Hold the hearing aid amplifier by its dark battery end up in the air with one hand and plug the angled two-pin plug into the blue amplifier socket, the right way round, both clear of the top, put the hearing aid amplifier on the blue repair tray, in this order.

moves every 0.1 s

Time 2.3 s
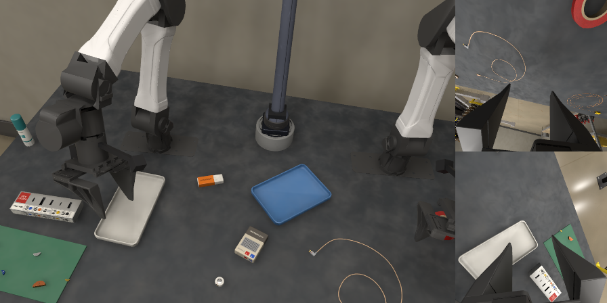C549 R444665355506589455440467427075 L597665334482590461593502462075

hold
R500500500500498501500 L499501496499503498500
R500500500500495503500 L497503491498508495500
R500500500499490505500 L493504487497514491500
R499500500499484508500 L489505484497519488500
R499500499498478511500 L486506482496523487500
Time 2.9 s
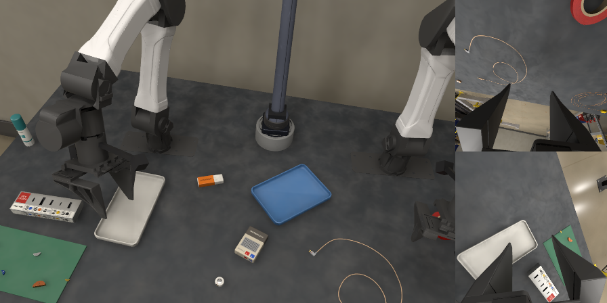C549 R444665356506589456445466424075 L595666334482591463589499455075

R499499498498474513500 L486504481495525486500
R498496497497472514500 L486502481494526486500
R497494496496471515500 L485501480493527485500
R498495497496470515500 L484500480493527485500
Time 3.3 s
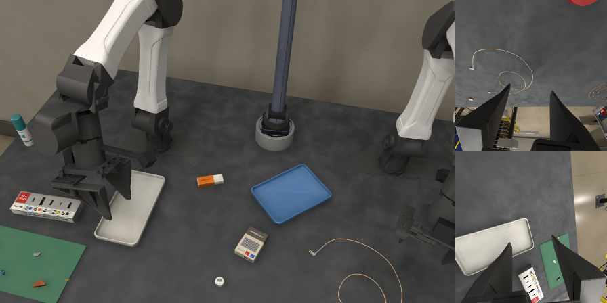C549 R444666356506590456466461414075 L589669332484593467576490436075

R498496498496470515500 L483500481493528485500
R498497498497470516500 L482500481493528486500
R498497498497469516500 L481500481493528486500
R498497498497469516500 L479500482493528486500
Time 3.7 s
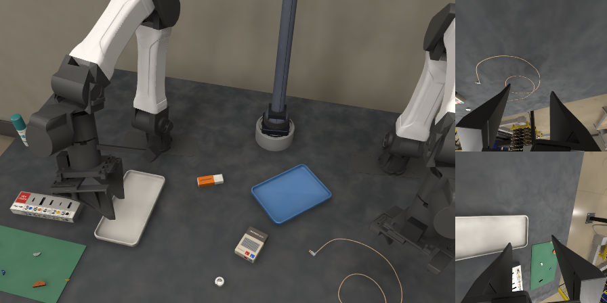C549 R444666356506589456493456410075 L584671331486594468556481419075

R498497498497469516500 L478499482493528486500
R498498499497469516500 L477499482493527486500
R498498499498469516500 L476498483492527487500
R498498499498469516500 L475498483492527487500
